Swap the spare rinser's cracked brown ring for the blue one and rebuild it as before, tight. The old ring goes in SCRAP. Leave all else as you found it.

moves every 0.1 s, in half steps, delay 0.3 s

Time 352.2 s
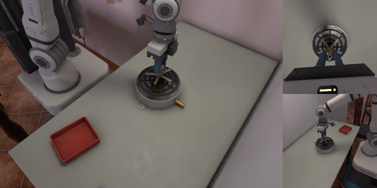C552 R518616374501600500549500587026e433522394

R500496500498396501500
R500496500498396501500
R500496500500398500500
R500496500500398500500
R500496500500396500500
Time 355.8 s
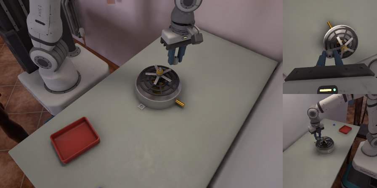C552 R532614380500600500405500470026e445525394

R536540515501610497500
R533546514499610498500
R530550514500608500500
R528560513502608499500
R524566511501604497500
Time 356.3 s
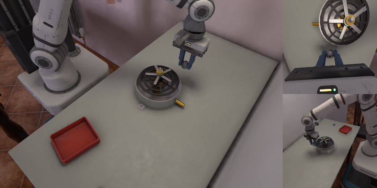C552 R544624385500600500425500566026e457531394

R516570506500584500500
R507566503500558500500
R503548501500532500500
R500526500
R500512500
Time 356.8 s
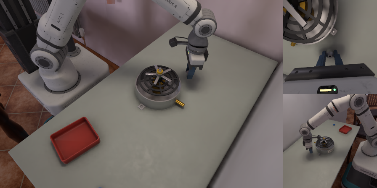C552 R550641388500600500509500600026e469538394

hold
hold
R500502500500500500514
R500500500
hold
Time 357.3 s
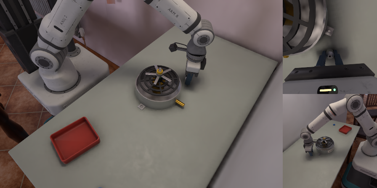C552 R551648388500600500523500597026e472540394

hold
hold
R500496500
R498482501
R497462499499500498495
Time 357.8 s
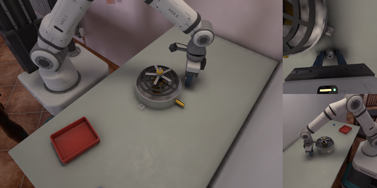C552 R551648388500600500524500597040e472540394

R496438498
R490420495
R473410489
R455410482
R439420475
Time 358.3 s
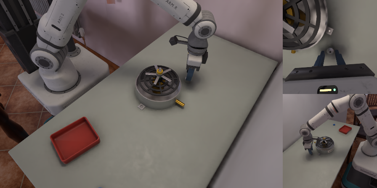C552 R550640388500600500524500597035e468537395

R428432470
R420444466
R417454464
R420472466501500502500
R432490473
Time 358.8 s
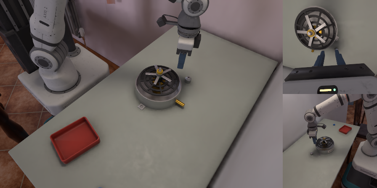C552 R535616382501600500523500597035e450527394

R455512482
R477530491
R493538497
R499536498498500501479
R500522500
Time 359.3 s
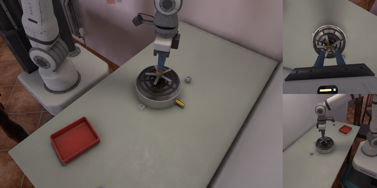C552 R518613374501600500523499597035e433522394

R500510500
hold
R500500500
hold
hold
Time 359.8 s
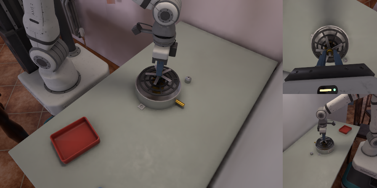C552 R518620374500600500523500597021e435522394

hold
R500500500500500500490
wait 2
R500482500
R500464500
R501456504
R502460511
R508478531
R511498553
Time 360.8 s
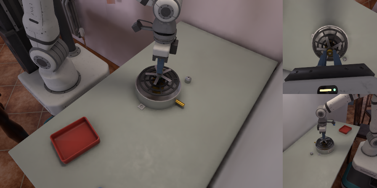C552 R518616374500600500523500597020e434522394

R516518573
R520534585
R521548587
R520556582
R519564576
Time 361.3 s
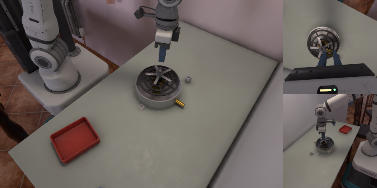C552 R520612383500600499523501597020e433522396

R515570571
R513578561
R511584546502500499500
R507578526
R502562511
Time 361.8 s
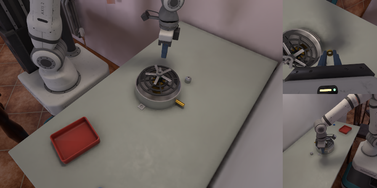C552 R525628407500600499523501597020e444525402

R501542504
R501524502
R500510500
R499502498
hold
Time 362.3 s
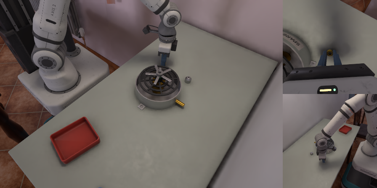C552 R526647414500600500523500597020e454529405

hold
R499502498500498500515
R499500498
hold
hold
hold
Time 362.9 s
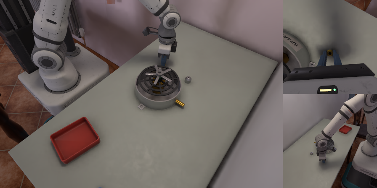C552 R526648414500600500523500597025e455530405

R500496500500500500504
R500484500
R500466500
R498440494
R496420486
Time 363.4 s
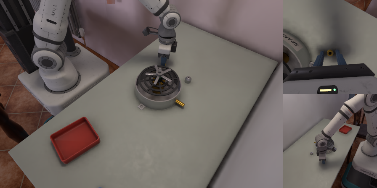C552 R526647413500600500523500597039e455530405

R491412472
R489414457
R488420441
R484430432
R482442421
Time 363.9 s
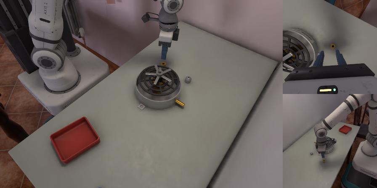C552 R525629409500600500523500597039e445525403

R480452415
R480466410
R479480413
R482498428
R488514448498502501500
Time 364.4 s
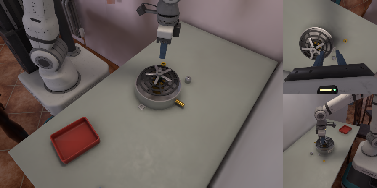C552 R521612388501600500522499597039e434522397

R494534473
R499546491
R502546499
R501536502500500500479
R500522500
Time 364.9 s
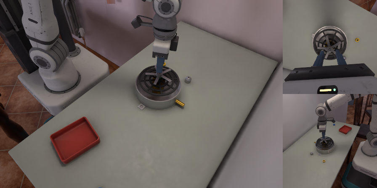C552 R518615374500600500523500597039e433522394

R500508500
R500502500
hold
hold
hold
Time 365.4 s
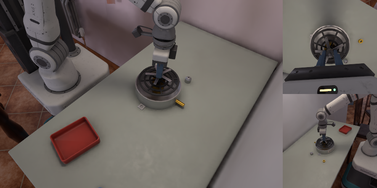C552 R518622374500600500523500597024e436523393

R500500500500500500491
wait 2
R500482500
R500460500
R498444501
R501442504
R513454516
R528472532
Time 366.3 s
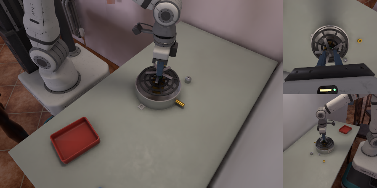C552 R518618374500600500523500597024e435522394

R547492553
R560506571
R567518581
R567528581
R565538577
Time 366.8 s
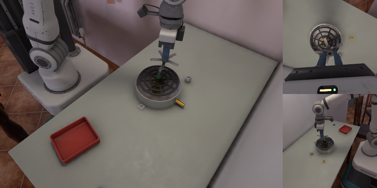C552 R522608379500600500523500597024e436522395

R562548574
R556560568
R552570562
R543584548
R531592537
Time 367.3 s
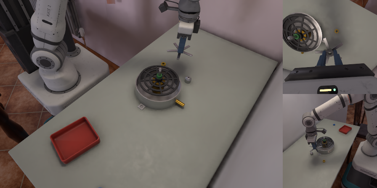C552 R541617402499600500523500597024e453529400

R519586521
R508572509
R501548502
R500528500502500499515
R500512500
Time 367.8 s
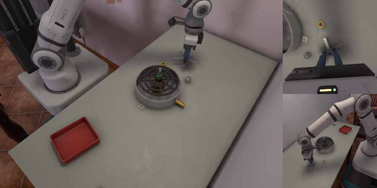C552 R551637414499600500523500597024e469538405

hold
hold
hold
hold
R500482500500500500494
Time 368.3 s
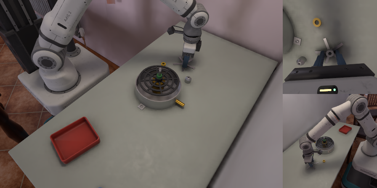C552 R551647415500600501523499597039e472540406

R497462499
R493438493
R486424483
R474420467
R459424452
R451432443
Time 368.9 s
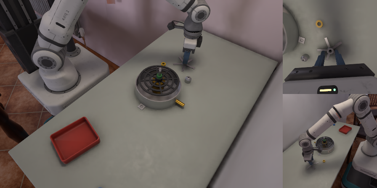C552 R551640414500600501523499597033e468538405

R447440437498500501500
R444450432
R440458429
R438466426
R438472426
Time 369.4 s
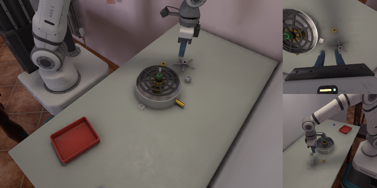C552 R542621403500600501523499597033e453528400

R440482429
R446492435
R462508453
R477524472
R490544488
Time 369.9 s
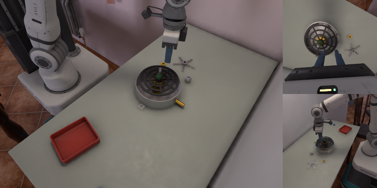C552 R524611381500600501523499597033e436523395

R498558497
R501554502
R501540502500500500479
R500522500
R500510500
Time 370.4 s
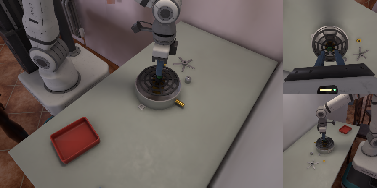C552 R518618374500600500523500597033e435522393

hold
hold
hold
hold
hold
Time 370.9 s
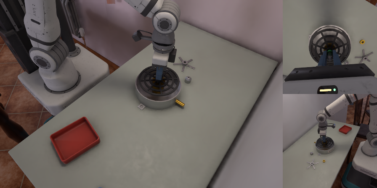C552 R518626374500600500523500597018e438523393

R500482500500500500490
R500464500
R497446499
R498440501
R500448507
R499464517
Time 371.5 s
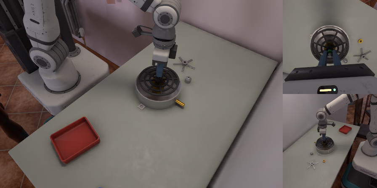C552 R518620374500600500523500597018e436523393

R495486539
R493504562
R490522580
R490538588
R488548589
